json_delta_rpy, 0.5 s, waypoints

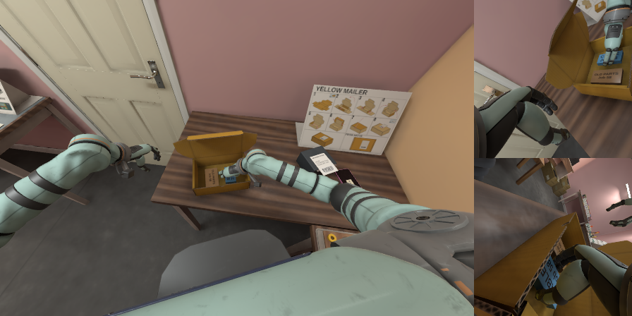R 437 -79 823, 37 -5 -93, 11 99 -1, 43, tips 12 11 104, 17 66 105, 3 66 105. L 464 197 975, 0 0 -100, -83 56 0, 38, tips 13 -14 104, 17 -64 106, 3 -65 105. Base. Head -14 52. Camera 88 -18 1453, 56 -15 -81, -24 -97 1

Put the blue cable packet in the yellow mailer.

{"right": {"position": {"x": -0.1, "y": 0.1, "z": -4.7}, "rotation": {"roll": 0.0, "pitch": -0.1, "yaw": 0.0}, "grip": 0.35, "thumb": {"thumb_x": -0.1, "thumb_y": 12.0, "thumb_z": -1.7}, "index": {"index_x": 0.1, "index_y": -5.9, "index_z": -0.4}, "middle": {"middle_x": 0.2, "middle_y": -4.5, "middle_z": -1.0}}, "left": {"position": {"x": 0.1, "y": -0.6, "z": 0.0}, "thumb": {"thumb_x": 0.1, "thumb_y": 0.6, "thumb_z": 0.1}, "index": {"index_x": 0.0, "index_y": -0.2, "index_z": 0.0}, "middle": {"middle_x": 0.0, "middle_y": 0.2, "middle_z": 0.3}}, "base": {"forward": -0.2, "left": -0.2, "turn_left": 0.0}}
